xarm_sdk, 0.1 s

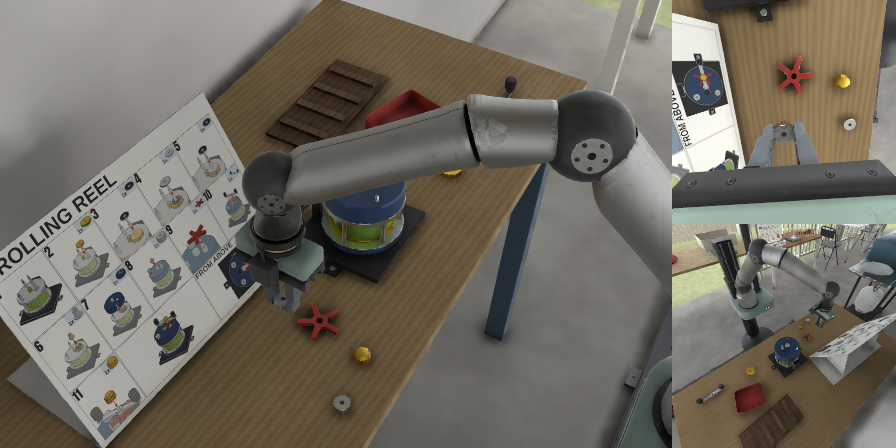R 620 184 110, 0 0 -100, -100 5 0, 23. Camera 195 784 1056, 34 -59 -74, -87 -50 1
arm.set_servo_cartesian([620.2, 184.1, 109.7, 179.7, -0.1, -92.6])
arm.set_gripper_position(176)

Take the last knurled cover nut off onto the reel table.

arm.set_servo_cartesian([610.3, 229.3, 71.6, 179.7, -0.1, -112.1])
arm.set_gripper_position(0)
